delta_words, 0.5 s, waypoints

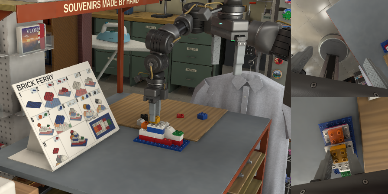R 51 543 1496, 0 100 0, 43 0 90, 30. L 216 241 1077, 0 100 0, -31 0 95, 110. Base. Camera 639, 1 30 95, 100 -3 0

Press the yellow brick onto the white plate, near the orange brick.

R down 12 close 13 L right 0 B500500500
